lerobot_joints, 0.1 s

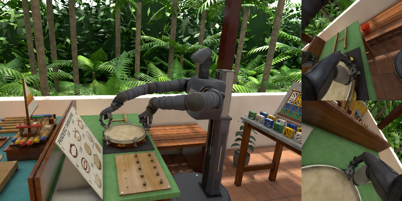R joints 87 -7 -91 42 53 -76 76, 717 35 70, 0 1 -100, 93 -36 0, 16, tips 14 31 124, 24 63 125, 7 62 124, -10 42 57, -22 41 52. L joints 105 50 -114 119 94 -38 -2, 452 97 69, 0 0 -100, -38 93 0, 16, tips 14 -32 124, 24 -62 125, 6 -63 125, -10 -41 57, -21 -41 52. Torso joints 602. Base. Camera 652 1300 581, -17 -95 -26, -99 17 4
{"right_j1.pos": 87.3, "right_j2.pos": -7.4, "right_j3.pos": -91.2, "right_j4.pos": 41.6, "right_j5.pos": 53.3, "right_j6.pos": -75.8, "right_j7.pos": 75.7, "right_grip.pos": 17, "right_thumb_x.pos": 13.6, "right_thumb_y.pos": 31.2, "right_thumb_z.pos": 124.0, "right_index_x.pos": 24.0, "right_index_y.pos": 62.8, "right_index_z.pos": 125.4, "right_middle_x.pos": 6.6, "right_middle_y.pos": 62.1, "right_middle_z.pos": 124.4, "right_ring_x.pos": -9.8, "right_ring_y.pos": 41.8, "right_ring_z.pos": 57.3, "right_little_x.pos": -21.5, "right_little_y.pos": 40.5, "right_little_z.pos": 51.9, "left_j1.pos": 104.9, "left_j2.pos": 50.3, "left_j3.pos": -113.7, "left_j4.pos": 119.3, "left_j5.pos": 93.6, "left_j6.pos": -38.0, "left_j7.pos": -1.8, "left_grip.pos": 17, "left_thumb_x.pos": 14.4, "left_thumb_y.pos": -31.7, "left_thumb_z.pos": 123.7, "left_index_x.pos": 24.0, "left_index_y.pos": -62.4, "left_index_z.pos": 125.1, "left_middle_x.pos": 6.4, "left_middle_y.pos": -63.3, "left_middle_z.pos": 124.8, "left_ring_x.pos": -9.6, "left_ring_y.pos": -41.4, "left_ring_z.pos": 56.8, "left_little_x.pos": -21.4, "left_little_y.pos": -40.8, "left_little_z.pos": 52.1, "t1.pos": 602.3, "forward.pos": 0.0, "left.pos": 0.0, "turn_left.pos": 0.0}

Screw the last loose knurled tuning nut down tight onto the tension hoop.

{"right_j1.pos": 87.0, "right_j2.pos": -10.4, "right_j3.pos": -91.7, "right_j4.pos": 37.1, "right_j5.pos": 52.7, "right_j6.pos": -77.8, "right_j7.pos": 78.7, "right_grip.pos": 1, "right_thumb_x.pos": 18.6, "right_thumb_y.pos": 47.2, "right_thumb_z.pos": 119.0, "right_index_x.pos": 22.6, "right_index_y.pos": 54.8, "right_index_z.pos": 123.1, "right_middle_x.pos": 6.3, "right_middle_y.pos": 56.6, "right_middle_z.pos": 122.3, "right_ring_x.pos": -9.8, "right_ring_y.pos": 42.8, "right_ring_z.pos": 55.3, "right_little_x.pos": -21.2, "right_little_y.pos": 40.7, "right_little_z.pos": 51.5, "left_j1.pos": 93.9, "left_j2.pos": 49.7, "left_j3.pos": -101.1, "left_j4.pos": 112.1, "left_j5.pos": 108.4, "left_j6.pos": -48.8, "left_j7.pos": -32.6, "left_grip.pos": 1, "left_thumb_x.pos": 15.2, "left_thumb_y.pos": -45.7, "left_thumb_z.pos": 119.5, "left_index_x.pos": 22.6, "left_index_y.pos": -54.9, "left_index_z.pos": 122.9, "left_middle_x.pos": 6.2, "left_middle_y.pos": -56.4, "left_middle_z.pos": 122.3, "left_ring_x.pos": -10.6, "left_ring_y.pos": -42.3, "left_ring_z.pos": 56.1, "left_little_x.pos": -21.1, "left_little_y.pos": -40.8, "left_little_z.pos": 52.1, "t1.pos": 607.8, "forward.pos": 0.0, "left.pos": 0.0, "turn_left.pos": 0.0}
